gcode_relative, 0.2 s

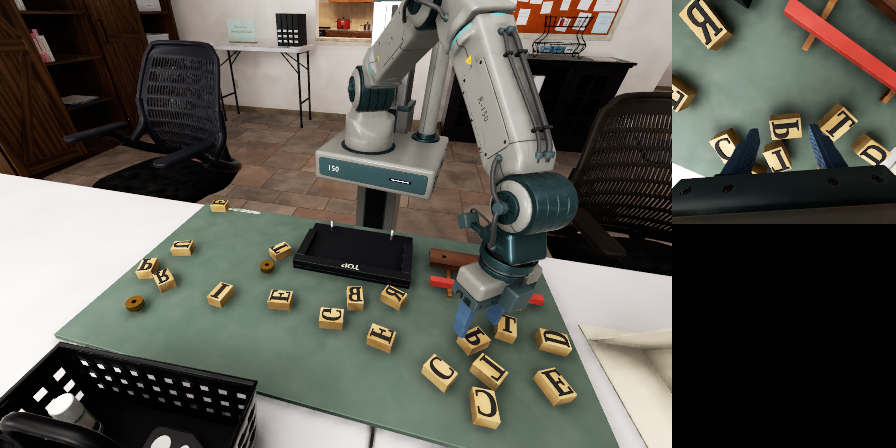R 549 355 68, 0 -1 -100, -71 71 0, 58. Base. Camera 927 263 476, -75 -32 -57, -40 92 1

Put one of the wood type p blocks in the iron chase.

G91 G1 X1.5 Y2.5 Z-0.6 A0.0 B0.0 C0.5 S57.6
